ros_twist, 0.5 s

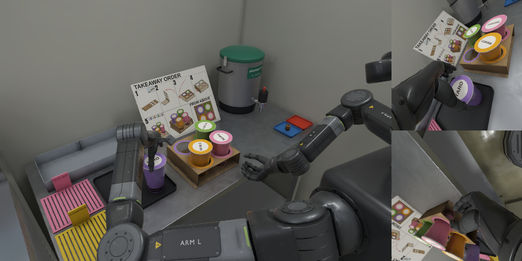R 488 -1 73, 92 39 -8, -3 -13 -99, 26, tips 15 27 124, 21 68 125, 4 67 126, -12 68 121, -27 70 109. L 558 345 161, 12 -8 -99, -84 53 -14, 96, tips 15 12 123, 21 -106 124, 4 -107 125, -12 -107 122, -28 -102 103. Base. Camera -142 514 748, 75 -35 -56, -42 -91 0

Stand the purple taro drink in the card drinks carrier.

right_twist: {linear: {x: 0.000, y: 0.000, z: 0.000}, angular: {x: 0.00, y: 0.00, z: 0.00}}
right_gripper: {position: 0.026}
right_thumb: {thumb_x: 0.000, thumb_y: 0.000, thumb_z: 0.000}
right_index: {index_x: 0.000, index_y: 0.000, index_z: 0.000}
right_middle: {middle_x: 0.000, middle_y: 0.000, middle_z: 0.000}
right_ring: {ring_x: 0.000, ring_y: 0.000, ring_z: 0.000}
right_little: {little_x: 0.000, little_y: 0.000, little_z: 0.000}
left_twist: {linear: {x: 0.000, y: 0.001, z: -0.066}, angular: {x: 0.01, y: 0.00, z: -0.02}}
left_gripper: {position: 0.096}
left_thumb: {thumb_x: 0.000, thumb_y: 0.000, thumb_z: 0.000}
left_index: {index_x: 0.000, index_y: 0.000, index_z: 0.000}
left_middle: {middle_x: 0.000, middle_y: 0.000, middle_z: 0.000}
left_ring: {ring_x: 0.000, ring_y: 0.000, ring_z: 0.000}
left_little: {little_x: 0.000, little_y: 0.000, little_z: 0.000}
cmd_vel: {linear: {x: 0.000, y: 0.000}, angular: {z: 0.000}}
